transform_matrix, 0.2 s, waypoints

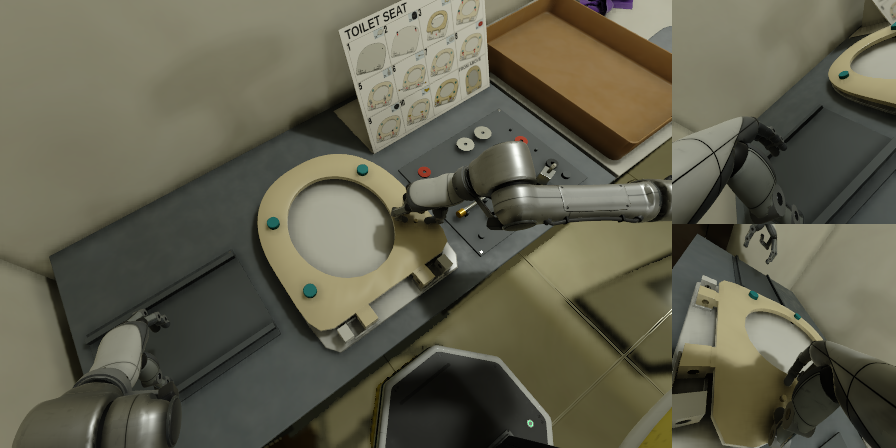R 501 -93 35, 7 2 -100, 65 76 6, 21, tips 16 25 121, 18 76 123, 7 48 68, -11 46 60. L 534 456 102, 0 -1 -100, -98 18 0, 83, tips 10 -1 134, 25 -101 135, 7 -101 136, -11 -43 71. Base. Camera 295 226 711, 40 -22 -89, -56 -83 -4
right matrix: -0.757 0.650 0.067 0.501 0.652 0.758 0.019 -0.093 -0.039 0.058 -0.998 0.035; gripper: 0.021; thumb: 0.016 0.025 0.121; index: 0.018 0.076 0.123; middle: 0.007 0.048 0.068; ring: -0.011 0.046 0.060
left matrix: -0.182 -0.983 -0.001 0.534 -0.983 0.182 -0.006 0.456 0.006 0.000 -1.000 0.102; gripper: 0.083; thumb: 0.010 -0.001 0.134; index: 0.025 -0.101 0.135; middle: 0.007 -0.101 0.136; ring: -0.011 -0.043 0.071
base: 0.000 0.000 0.000

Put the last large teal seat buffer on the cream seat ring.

right matrix: -0.758 0.651 0.049 0.500 0.652 0.758 0.014 -0.094 -0.028 0.043 -0.999 0.038; gripper: 0.024; thumb: 0.015 0.021 0.122; index: 0.017 0.075 0.123
left matrix: -0.182 -0.983 -0.001 0.534 -0.983 0.182 -0.005 0.455 0.005 0.000 -1.000 0.103; gripper: 0.084; ring: -0.011 -0.044 0.071
